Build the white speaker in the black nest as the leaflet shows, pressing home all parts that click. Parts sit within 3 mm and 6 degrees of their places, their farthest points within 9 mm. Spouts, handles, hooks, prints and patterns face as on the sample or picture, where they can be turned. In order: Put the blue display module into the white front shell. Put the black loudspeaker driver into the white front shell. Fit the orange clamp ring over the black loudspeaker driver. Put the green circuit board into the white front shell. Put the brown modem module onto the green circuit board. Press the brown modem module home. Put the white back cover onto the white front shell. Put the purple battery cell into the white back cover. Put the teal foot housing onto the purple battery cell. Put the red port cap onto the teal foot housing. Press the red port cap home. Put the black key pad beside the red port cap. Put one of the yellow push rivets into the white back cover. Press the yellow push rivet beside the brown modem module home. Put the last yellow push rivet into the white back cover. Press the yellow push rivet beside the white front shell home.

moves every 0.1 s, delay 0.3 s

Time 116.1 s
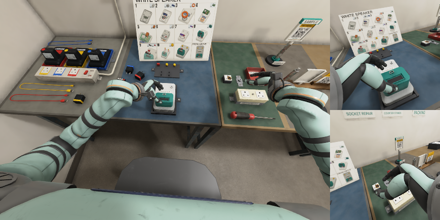C562 R584600334452561563579500561017t513519604i513560605m505536562e619600231 L494615328558581499499500400057t513496605i518426605m503426606e411614271 E504554

L449486512502481494500
L449486511503480494500
L450486512503480494500
L450485512504481494500
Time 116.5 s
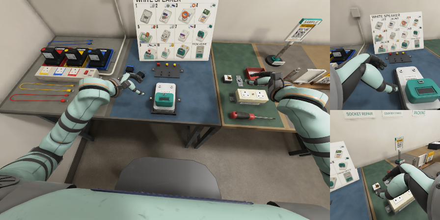C562 R585600334452561563579500561017t513519604i513560605m505536562e620600231 L473608334564575516525500403057t513496605i518426605m503426606e401612262 E504554

L451487511504481494500
L455490510504482495500
L466495508503487497500
L478500505502491498500
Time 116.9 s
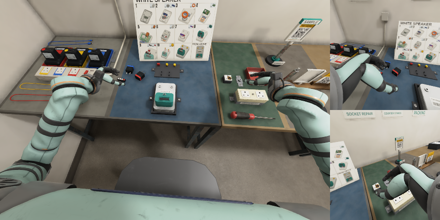C562 R585600334452561563579500561017t513519604i513560605m505536562e620600231 L451602341563568538552500414057t513496605i518426605m503426606e396611253 E504554

L489501502
L496500500501498500500
hold
hold
